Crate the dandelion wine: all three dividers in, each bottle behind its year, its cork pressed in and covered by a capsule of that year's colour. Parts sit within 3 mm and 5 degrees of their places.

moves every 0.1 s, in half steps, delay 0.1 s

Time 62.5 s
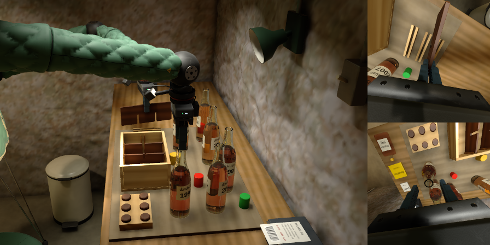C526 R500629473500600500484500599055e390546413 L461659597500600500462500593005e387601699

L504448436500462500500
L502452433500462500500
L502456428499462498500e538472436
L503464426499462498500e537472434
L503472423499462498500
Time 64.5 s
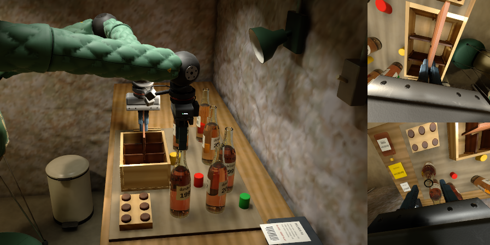C526 R500629473500600500484500599055e390546413 L467649529500600500401500485005e411583643

hold
hold
hold
L498500501500498500500
L498506501
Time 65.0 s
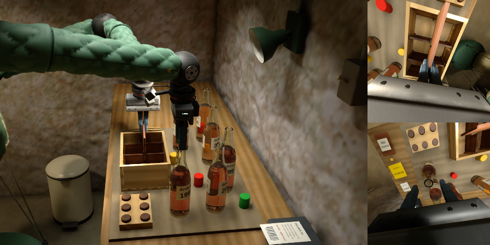C526 R500629473500600500484500599055e390546413 L466649529500600500401500485005e412583643

L498512501
L498514501
L497512499
L496506500
L496502502
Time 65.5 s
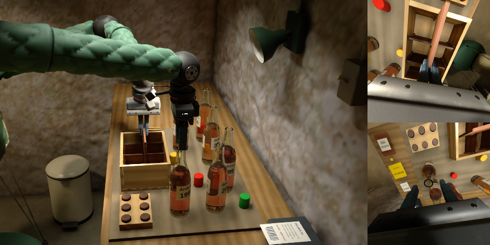C526 R500629473500600500484500599055e390546413 L466653529500600500401500484005e412584643

hold
hold
hold
R498514501 L498512501
R500532500 L498532501
R500548500 L498560501
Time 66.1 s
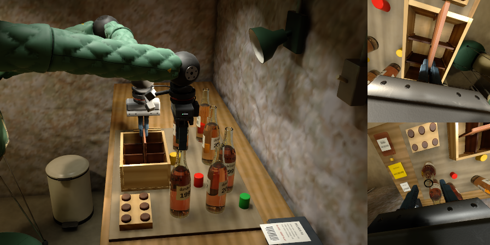C526 R500630473500600500484500599055e390546413 L466654529500600500401500484005e412585643

R498548501 L498574501
R496536502 L496574502e515546490
R496520502 L496556502e512536489
R496506502 L496536502e509528491
L496520502
